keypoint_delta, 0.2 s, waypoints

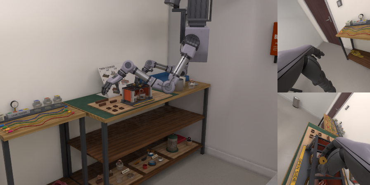R 9 714 2716, 0 100 0, -91 0 -41, 23, tips 14 25 124, 22 63 126, 5 63 125, -12 42 56, -28 40 51. L -194 569 1976, -11 99 4, 91 9 41, 96, tips 15 12 123, 26 -105 124, 5 -106 125, -16 -106 122, -40 -102 103. Base. Camera 897, 0 28 96, 100 0 0

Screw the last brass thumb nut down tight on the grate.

R500500501488500487512500513t504533487i498482493m500485493r500500500l500500500 L500500500t500500500 B500500500
